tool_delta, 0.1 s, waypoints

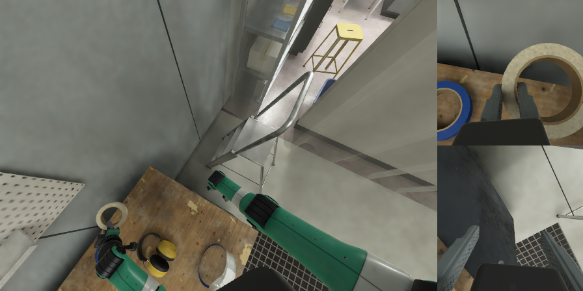R -6 859 86, 0 100 0, 90 0 43, 80. L -481 717 -101, -64 71 28, 27 -13 95, 18. Camera 846, 0 93 36, 100 0 0

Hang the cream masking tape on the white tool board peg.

R500500500500500501500 L547506462493522491482
